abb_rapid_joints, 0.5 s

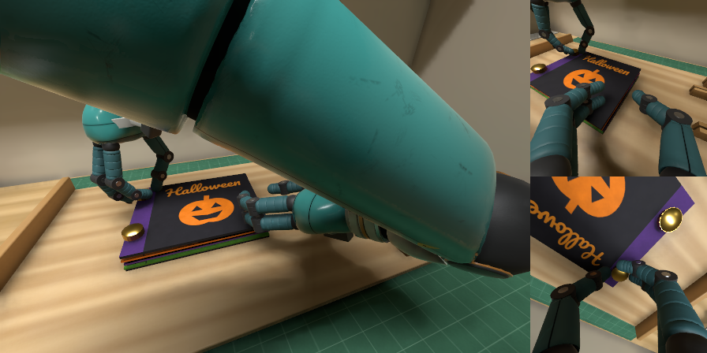R joints 99 12 -87 50 -84 77 106, 533 62 53, -1 0 -100, -66 75 1, 16, tips 0 -19 144, 12 5 141, -12 22 147. L joints 97 -16 -108 65 -139 108 46, 451 -113 55, 83 43 -36, 45 -89 -2, 38, tips 0 28 146, 12 -27 147, -12 -27 147. Torso joints 471. Base. Head -19 30. Camera 193 -29 246, 82 -28 -50, -32 -95 0
T_ROB_R: MoveAbsJ [98.6,12.0,-87.1,49.5,-83.8,77.1,105.6], vmax, fine, tool0;
T_ROB_R: g_MoveTo 15.7;
T_ROB_R: Set_thumb [0.0,-19.2,144.3];
T_ROB_R: Set_index [11.5,5.1,141.2];
T_ROB_R: Set_middle [-11.5,22.0,146.9];
T_ROB_L: MoveAbsJ [97.1,-15.6,-107.7,64.8,-138.8,108.2,45.7], vmax, fine, tool0;
T_ROB_L: g_MoveTo 37.8;
T_ROB_L: Set_thumb [0.0,28.0,145.6];
T_ROB_L: Set_index [11.5,-27.1,146.7];
T_ROB_L: Set_middle [-11.5,-26.7,146.6];
Set_torso [470.8];
Set_base [0.0,0.0,0.0];
Set_head [-18.6,30.1];

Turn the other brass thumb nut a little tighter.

T_ROB_R: MoveAbsJ [98.8,11.8,-86.9,49.2,-83.8,76.9,105.5], vmax, fine, tool0;
T_ROB_R: g_MoveTo 35.6;
T_ROB_R: Set_thumb [0.0,-26.1,145.6];
T_ROB_R: Set_index [11.5,26.6,146.8];
T_ROB_R: Set_middle [-11.5,25.0,146.9];
T_ROB_L: MoveAbsJ [96.9,-15.7,-107.6,64.8,-138.8,107.7,46.1], vmax, fine, tool0;
T_ROB_L: g_MoveTo 36.0;
T_ROB_L: Set_thumb [0.0,27.7,145.9];
T_ROB_L: Set_index [11.5,-27.4,146.8];
T_ROB_L: Set_middle [-11.5,-22.4,145.4];
Set_base [0.1,0.0,0.0];
